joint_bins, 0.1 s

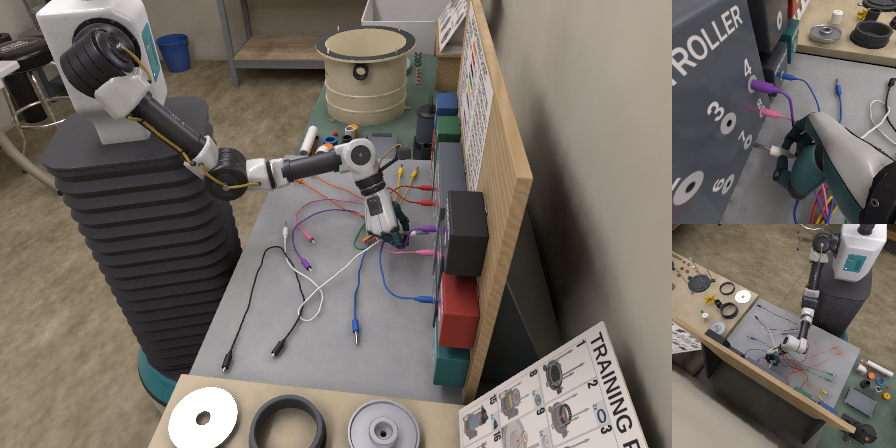R joints 30 0 68 -32 -79 124, 596 -330 854, 58 4 -82, -30 -92 -26, 2, tips 18 34 107, 19 56 108, 7 45 62, -10 43 56, -22 42 51. Torso joints 379. Base. Camera 340 -1115 1583, 9 76 -64, 99 -16 -5

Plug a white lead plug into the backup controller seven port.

128 128 128 128 128 128 0 128 127 128 127 129 128 128 128 128 128 128 128 128 128 128 128 128 128 128
